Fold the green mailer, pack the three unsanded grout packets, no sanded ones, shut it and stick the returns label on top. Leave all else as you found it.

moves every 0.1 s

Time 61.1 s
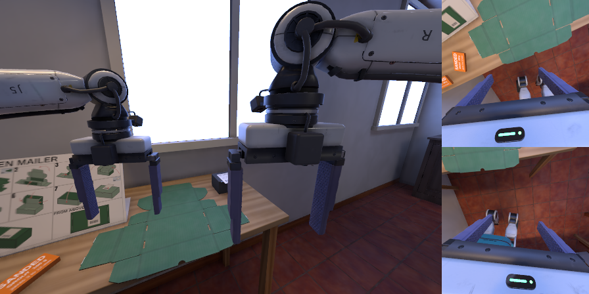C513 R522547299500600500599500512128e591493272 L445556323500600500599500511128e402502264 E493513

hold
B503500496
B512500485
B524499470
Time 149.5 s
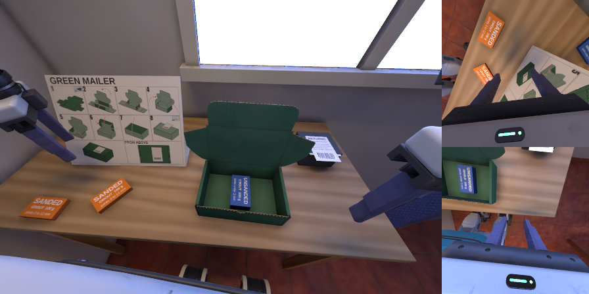C547 R565566271500600500599500486049e630515238 L384580324502600505436498577086e363532252 E508547

L448502512503474499500
L447502512503474499500
L446502512503474498500
L447502512503474498500
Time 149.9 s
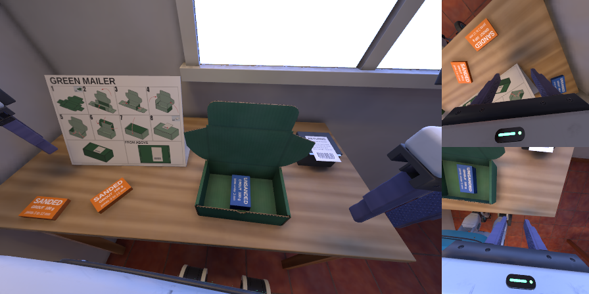C547 R565566271500600500599500486049e630515238 L361581329503600509411499546086e363533250 E508547

L448503513504475499500
L451503516505476499500
L461505523508480498500
L474509531512486498500
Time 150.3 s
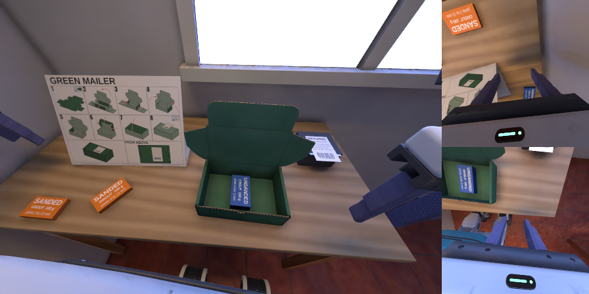C547 R565566271500600500599500486049e630515238 L342583337503598519401500514086e364532254 E508547

L486512539517491499500
L494513544520495499500
L498514546520497499500
L499515547518498500500
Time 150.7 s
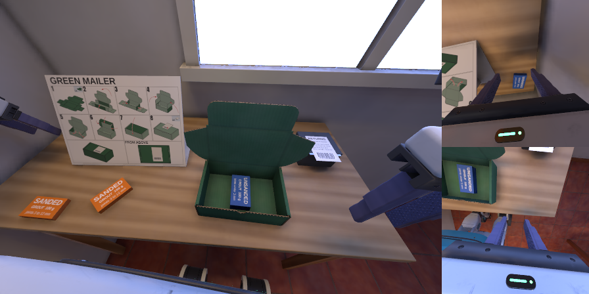C547 R565566271500600500599500486049e630515238 L339590355503590544400500506086e364533255 E508547

Re500501500 L501515547516500501500e504498513
L503515547515501501500
L502513547515501501500
L502515542513500502500
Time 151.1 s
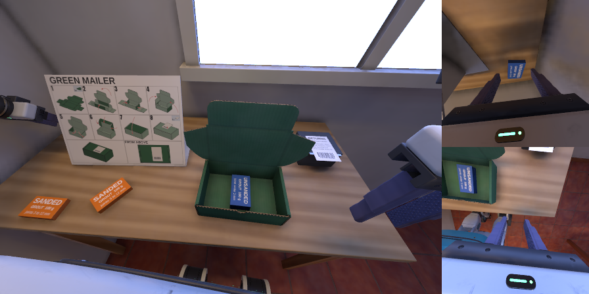C547 R565565271500600500599500486049e630515238 L339596374502579561400498506086e367533263 E508547

L502509527509500502500
L502503511
hold
hold
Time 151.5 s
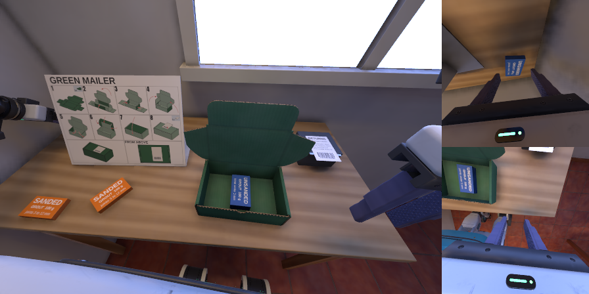C547 R565566271500600500599500486049e630515238 L339597379501576566400496506086e369534267 E508547

hold
hold
L501513510503500499500
L500525518505500499500
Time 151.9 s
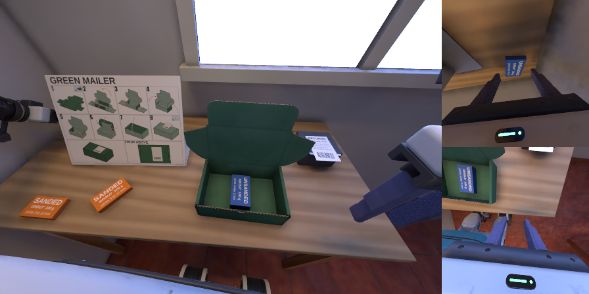C547 R565566271500600500599500486049e630515238 L340601382502574568400497506086e369535268 E508547

L500526515
L500515507502500500500
L501506502
hold
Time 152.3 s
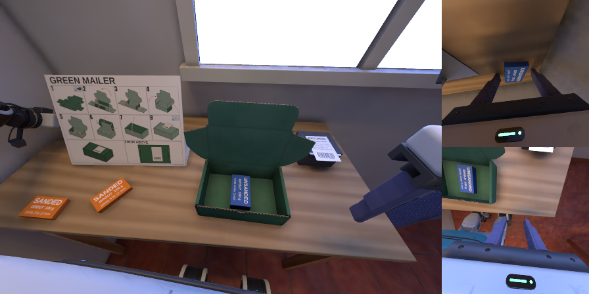C547 R565566271500600500599500486049e630515238 L340607384502572570400497506086e372540273 E508547

L500500501
L499500500500500501460
L500500500500500500460
L500500500500500500460
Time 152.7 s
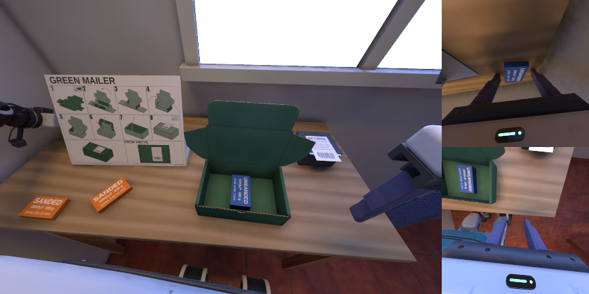C547 R565566271500600500599500486049e630515238 L339607384502572570400497506086e372540273 E508547

hold
L500500500500500500460
L500500500500500500490
L500499500500500500490
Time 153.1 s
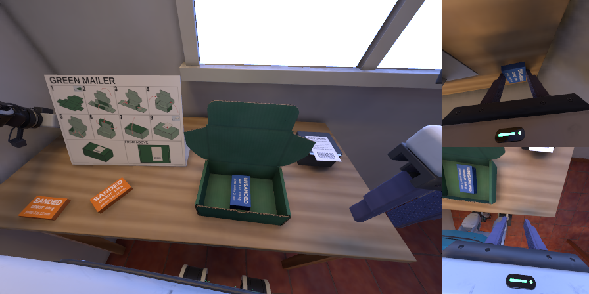C547 R565566271500600500599500486049e630515238 L340607384502572570400497506058e372540273 E508547

L500494499500500500490
L500486497499500500500
L501473487496500499500
L502465475492500499500
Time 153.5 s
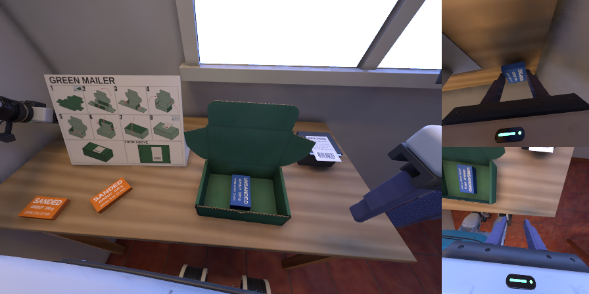C547 R565566271500600500599500486049e630515238 L340599380502575566400497506058e370536270 E508547

L501468464489500499500
L500475458488500499500
L498480455488500499500
L498483453488500499500
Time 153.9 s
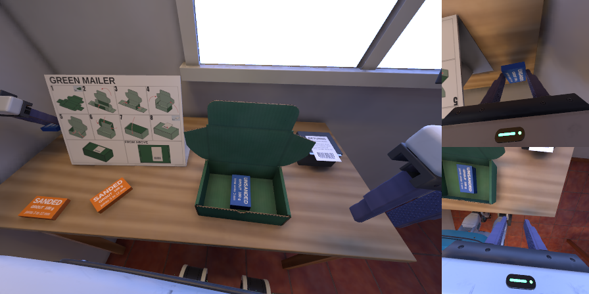C547 R565566271500600500599500486049e630515238 L339588362502585553400499506058e365532258 E508547

L499485452488500499500
L499487452489500500500
L499488451489501500500
L501490451490501500500
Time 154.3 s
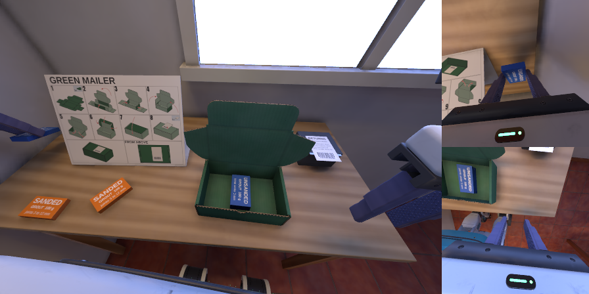C547 R565566271500600500599500486049e630515238 L339583341502592539400500506058e362535247 E508547

L508492455491500500500
L517493461492500500500e499513480
L530495469e499514481
L537498476497501500500e500513482
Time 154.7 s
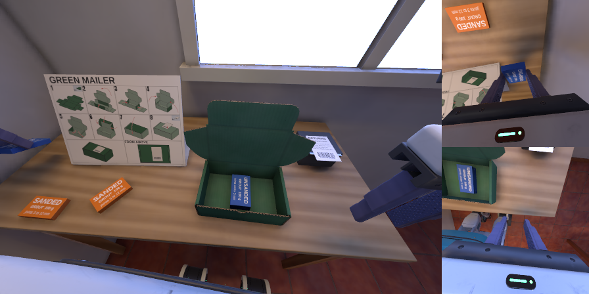C547 R565565271500600500599500486049e630515238 L348580326501595531400499506058e361541237 E508547

L526500485
hold
L502500500499500498500
hold
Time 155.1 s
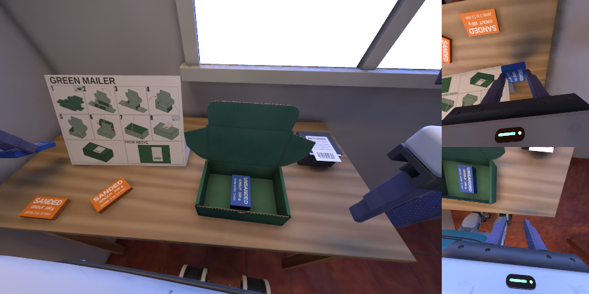C547 R565566271500600500599500486049e630515238 L353580324502596529400501506058e362543234 E508547

hold
hold
hold
B496500500
B484500500
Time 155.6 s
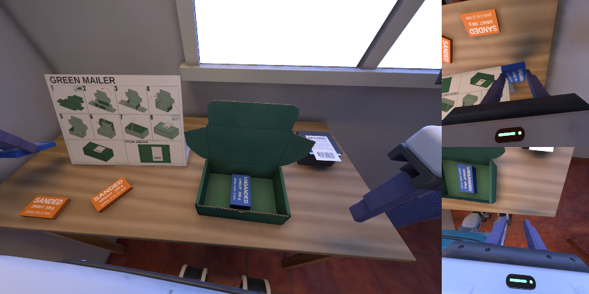C547 R565566271500600499599500486049e630515238 L353580323502596529400500506058e362542235 E508547

B468500500
B455500500
B448500500
B448500500
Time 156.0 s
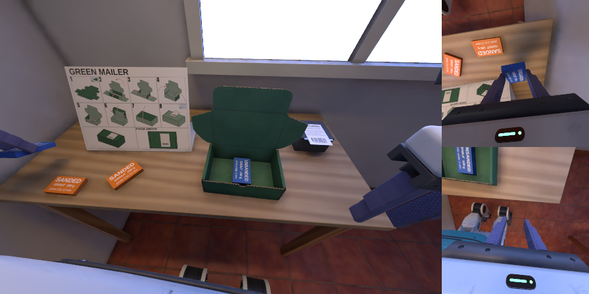C547 R565566271500600500599500486049e631515241 L353580324502596529400500506058e362542238 E508547

B455500500
B468500500
B485500500
hold
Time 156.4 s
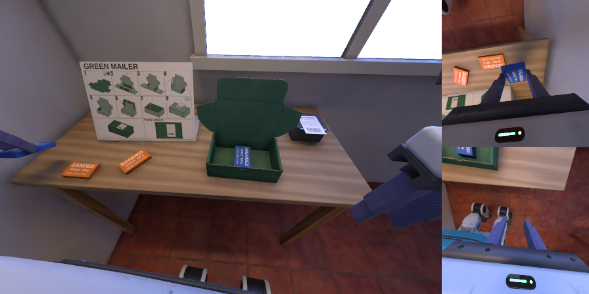C547 R565566271500600500599500486049e630515239 L353580324502596530400500506058e362543235 E508547

hold
hold
hold
hold
hold
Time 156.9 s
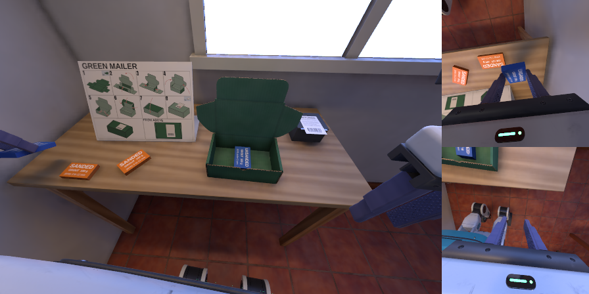C547 R565566271500600500599500486049e630515238 L353580324502596529400500506058e362542235 E508547

L522499509501500500500
L544498518502500500500
L553498522502500500500
L553498522502500499500
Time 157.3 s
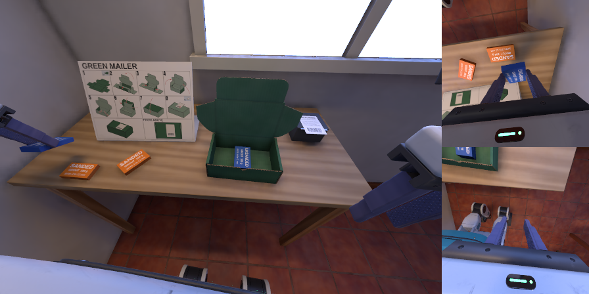C547 R565566271500600500599500486049e630515238 L368580330501595531400500506058e361540238 E508547

L552498521503500499500
L552498521
L552498521502501499500
L552498520503501499500
